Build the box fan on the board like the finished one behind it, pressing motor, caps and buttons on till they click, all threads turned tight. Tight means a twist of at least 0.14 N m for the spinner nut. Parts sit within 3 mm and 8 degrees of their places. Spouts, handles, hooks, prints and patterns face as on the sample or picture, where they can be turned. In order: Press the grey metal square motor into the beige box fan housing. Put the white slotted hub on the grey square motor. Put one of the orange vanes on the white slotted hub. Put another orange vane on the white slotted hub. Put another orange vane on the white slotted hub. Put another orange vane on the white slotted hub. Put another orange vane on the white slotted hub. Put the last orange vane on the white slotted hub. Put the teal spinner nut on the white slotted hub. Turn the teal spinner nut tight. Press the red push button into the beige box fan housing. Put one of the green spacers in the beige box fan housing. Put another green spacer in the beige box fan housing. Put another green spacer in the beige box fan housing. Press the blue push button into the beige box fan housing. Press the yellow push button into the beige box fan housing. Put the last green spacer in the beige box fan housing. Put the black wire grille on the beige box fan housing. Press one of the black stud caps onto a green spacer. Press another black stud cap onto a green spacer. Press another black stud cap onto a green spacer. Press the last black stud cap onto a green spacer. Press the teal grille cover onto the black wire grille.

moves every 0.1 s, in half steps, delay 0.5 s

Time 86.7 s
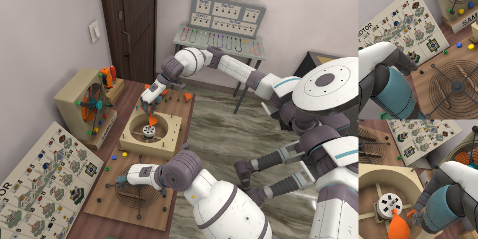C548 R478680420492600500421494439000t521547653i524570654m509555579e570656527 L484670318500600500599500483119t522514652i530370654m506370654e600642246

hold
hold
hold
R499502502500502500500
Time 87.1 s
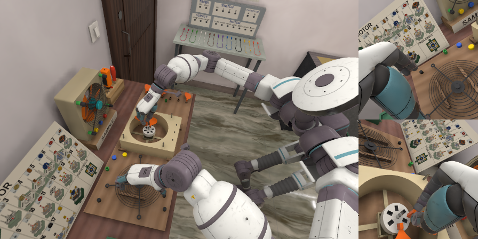C548 R475688412492600499428493431000t521547653i524570654m509555579e564659520 L484670318500600500599500483119t522514652i530370654m506370654e600643246

R498504504502504501500
R498508504502504501500
R499510502
R500512500
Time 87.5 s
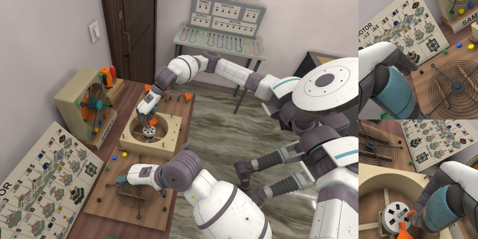C548 R475689412491600499428493431000t521547653i524570654m509555579e564660520 L484670317500600500599500483119t522514652i530370654m506370654e600643246

R500512500
R500512500
R500512500
R500512500
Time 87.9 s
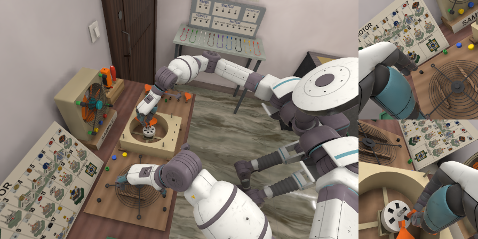C548 R475690413491600500426493433000t521547653i524570654m509555579e564661520 L484669317500600500599500483119t522514652i530370654m506370654e600643246

R500512500e500494500
R500512500e500494500
R500510500500502500500e500500500
R500510500e500504500
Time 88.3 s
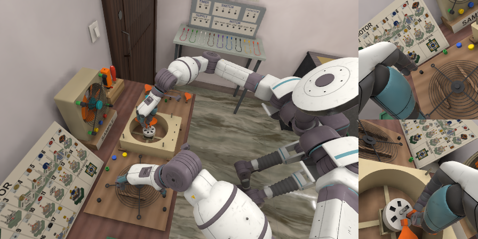C548 R475692413491600500426493433000t521547653i524570654m509555579e564662520 L484669318500600500599500483119t522514652i530370654m506370654e600643246

Re500502500
hold
hold
R499500497500484500500
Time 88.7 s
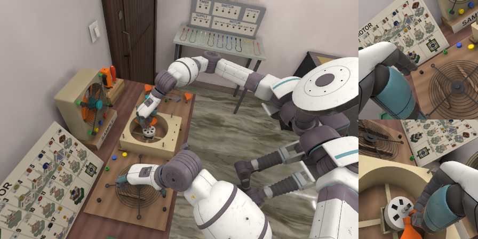C548 R475695413491600500426493433000t521547653i524570654m509555579e565661521 L484669318500600500599500483119t522514652i530370654m506370654e600643246

R496500496500470500500
R495500493500464500500
R496500494500464500500
R496500494500464500500
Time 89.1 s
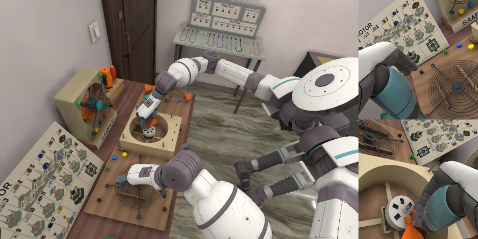C548 R475696413491600500426493434000t521547653i524570654m509555579e565662521 L484669318500600500599500483119t522514652i530370654m506370654e600643246

R496500494500466500500
R496500494498466499500
R497500492498464499500e484504479
R497500492500464500500
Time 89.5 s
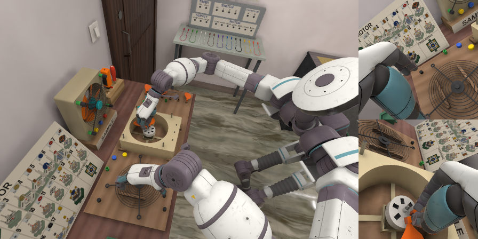C548 R474696412491600499441494419000t521547653i524570654m509555579e564663519 L484669318500600500599500483119t522514652i530370654m506370654e600643246

R497500492500466500500
R499500493501466498500
R499500493501464498500
R500500491500464500500t502509497m500501500
